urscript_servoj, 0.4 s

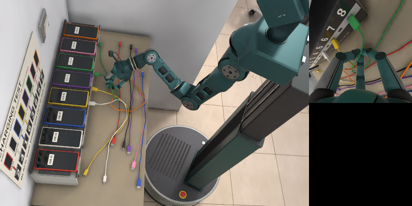R joints 8 6 113 51 -69 133, 521 77 42, 36 34 -87, -63 -59 -50, 0, tips 0 -7 153, 8 5 153, -7 4 154. Torso joints 663. Base. Camera 205 733 1228, 7 -49 -87, -89 -41 17
servoj([0.1395, 0.1001, 1.9705, 0.8986, -1.2085, 2.3254])
rq_move(255)
set_thumb([0.000, -0.007, 0.153])
set_index([0.008, 0.005, 0.153])
set_middle([-0.007, 0.004, 0.154])
set_torso([0.663])
set_base([0.000, 0.000, 0.0000])

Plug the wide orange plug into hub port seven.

servoj([0.1837, 0.0830, 2.0029, 0.9359, -1.2602, 2.3033])
set_thumb([0.000, 0.001, 0.151])
set_index([0.001, 0.000, 0.150])
set_middle([0.001, -0.001, 0.150])
set_base([0.000, 0.000, -0.0002])
